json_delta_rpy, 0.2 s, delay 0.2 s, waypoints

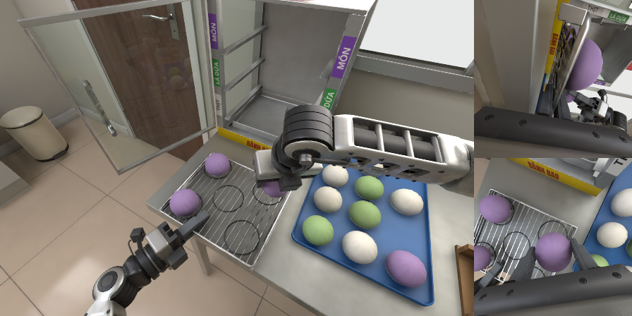R 407 -85 110, 33 4 -94, 12 -99 0, 62. L 359 78 29, 69 -72 1, -1 0 100, 5. Base. Head 0 47. Camera 120 0 491, 68 0 -73, 0 -100 0

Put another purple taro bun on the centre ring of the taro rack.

{"right": {"position": {"x": 0.1, "y": 54.2, "z": -2.0}, "rotation": {"roll": 0.0, "pitch": 0.0, "yaw": -3.0}, "grip": 0.56}, "left": {"position": {"x": -0.2, "y": -0.2, "z": 2.0}, "rotation": {"roll": -0.4, "pitch": -0.6, "yaw": 0.0}, "grip": 0.00}, "base": {"forward": -0.3, "left": 0.0, "turn_left": 0.0}, "head": {"pan": -0.1, "tilt": 0.0}}
